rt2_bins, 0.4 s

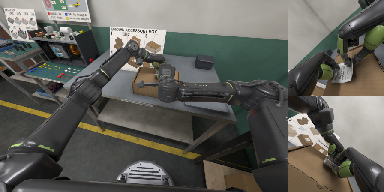R 547 -71 126, 64 -6 -77, 76 -8 64, 0, tips 14 41 124, 23 52 125, 5 51 125, -10 43 56, -22 42 51. L 616 -80 107, 8 -38 -92, -18 90 -39, 0, tips 15 -49 122, 22 -55 126, 3 -51 125, -13 -51 122, -28 -53 109. Base. Camera 99 4 443, 68 3 -74, 5 -100 0

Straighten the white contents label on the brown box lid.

0 128 128 128 128 128 128 254 128 120 131 129 132 129 128 133 130 128 128 128 128 128 128 128 128 130 128 128 128 255 128 128 128 128 128 128 128 128 128 128 128 128 128 128 128 128 128 128
